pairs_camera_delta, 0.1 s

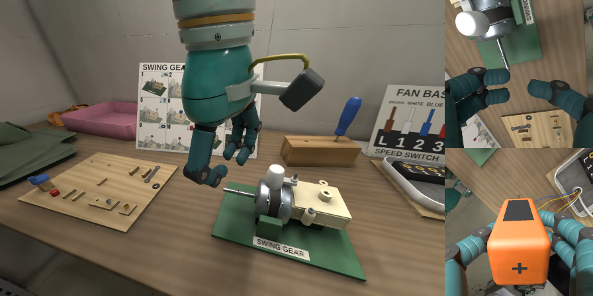R 352 -89 68, 0 85 53, 80 -32 51, 36, tips 0 -26 145, 12 26 146, -12 26 146. L 9 28 215, 9 78 62, -57 55 -61, 17, tips 0 18 130, 12 -17 131, -12 -17 131. Base. Head 5 32. Camera 287, 0 -85 -53

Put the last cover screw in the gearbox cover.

R: position x=+0 y=-1 z=-1 rotation rx=+0.0 ry=+0.0 rz=-0.1 grip=-15 thumb thumb_x=+0 thumb_y=+30 thumb_z=-13 index index_x=+0 index_y=-25 index_z=-9 middle middle_x=+0 middle_y=-25 middle_z=-10 | L: position x=-52 y=+4 z=+11 rotation rx=+0.0 ry=-8.8 rz=-6.7 grip=+1 thumb thumb_x=+0 thumb_y=+1 thumb_z=+0 index index_x=+0 index_y=+0 index_z=+0 middle middle_x=+0 middle_y=+0 middle_z=+0 | head pan=-0.1 tilt=-0.1
